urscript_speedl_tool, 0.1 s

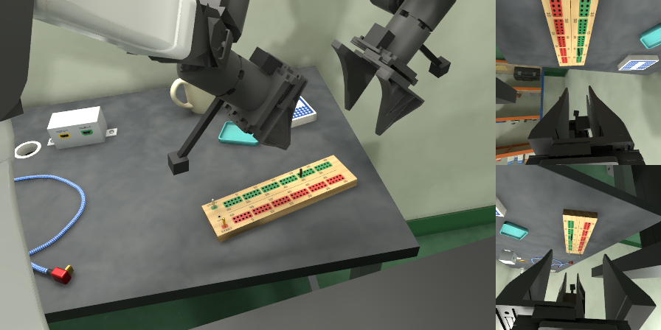R 156 392 538, -60 74 -29, 43 0 -90, 75. L 13 379 477, 60 71 37, -53 0 85, 30. Camera 502, -5 67 74, 100 8 0

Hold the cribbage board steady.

halt
